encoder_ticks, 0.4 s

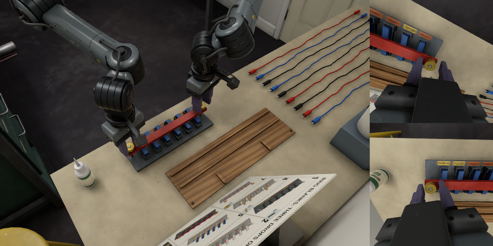R joints -10 -7 -25 92 67 -78 117, 317 -119 68, 0 0 -100, -34 94 0, 34. L joints 16 31 -58 97 -71 -59 -31, 278 134 68, 0 0 -100, -37 93 0, 39. Torso joints 757. Base. Camera 747 -177 710, -53 28 -80, 47 88 0
1934,1967,1758,3090,2815,1157,3383,34,2228,2398,1389,3154,1238,1378,1690,39,757,0,0,2048

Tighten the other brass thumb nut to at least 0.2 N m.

1930,2004,1733,3103,2739,1134,3287,34,2193,2380,1441,3149,1227,1351,1848,34,757,0,0,2048
